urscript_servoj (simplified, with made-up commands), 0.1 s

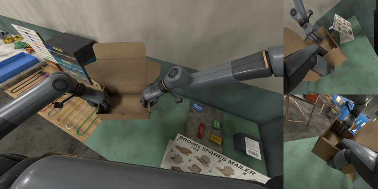R joints 106 55 -128 113 -15 22 90, 418 6 1109, -1 3 -100, -13 99 3, 4, tips 17 39 123, 25 59 124, 6 59 125, -14 59 120. L joints -16 70 8 136 100 -71 -49, 370 251 1109, 1 -3 -100, -13 99 -3, 4, tips 16 -39 122, 25 -59 124, 6 -60 124, -14 -60 120. Torso joints 843. Base. Camera 124 10 1589, 60 7 -80, 12 -99 0
right: servoj([1.8500, 0.9639, -2.2361, 1.9707, -0.2561, 0.3789, 1.5701])
right: rq_move(245)
right: set_thumb([0.017, 0.039, 0.123])
right: set_index([0.025, 0.059, 0.124])
right: set_middle([0.006, 0.059, 0.125])
right: set_ring([-0.014, 0.059, 0.120])
left: servoj([-0.2828, 1.2246, 0.1474, 2.3801, 1.7391, -1.2433, -0.8563])
left: rq_move(245)
left: set_thumb([0.016, -0.039, 0.122])
left: set_index([0.025, -0.059, 0.124])
left: set_middle([0.006, -0.060, 0.124])
left: set_ring([-0.014, -0.060, 0.120])
set_torso([0.843])
set_base([0.000, 0.000, 0.0000])

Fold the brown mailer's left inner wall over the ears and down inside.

right: servoj([1.8481, 0.9680, -2.2344, 1.9735, -0.2553, 0.3739, 1.5699])
right: rq_move(255)
right: set_thumb([0.021, 0.065, 0.111])
right: set_index([0.024, 0.049, 0.120])
right: set_middle([0.006, 0.051, 0.121])
right: set_ring([-0.014, 0.054, 0.117])
left: servoj([-0.2742, 1.2238, 0.1395, 2.3825, 1.7385, -1.2394, -0.8510])
left: rq_move(255)
left: set_thumb([0.020, -0.059, 0.113])
left: set_index([0.024, -0.048, 0.119])
left: set_middle([0.006, -0.055, 0.121])
left: set_ring([-0.014, -0.059, 0.119])
set_base([0.000, 0.000, 0.0459])
